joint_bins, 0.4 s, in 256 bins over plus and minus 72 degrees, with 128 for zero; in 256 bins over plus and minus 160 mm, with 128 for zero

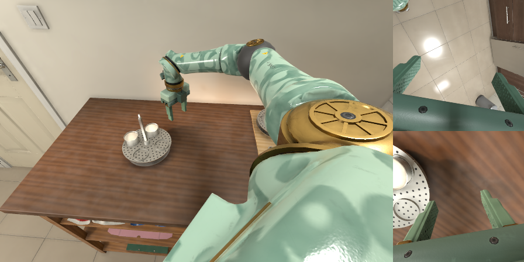R joints 83 59 -97 66 -114 87 -14, 500 -489 117, -1 0 -100, -8 -100 0, 66. L joints 134 24 -127 114 158 -113 108, 350 208 328, -19 48 -86, 4 88 48, 110. Torso joints 422. Base. Head -53 46. Camera 88 -65 610, 42 -56 -72, -80 -60 0

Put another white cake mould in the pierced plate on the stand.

121 142 129 123 136 119 94 154 128 128 128 128 128 128 128 255 128 128 128 128 128 128
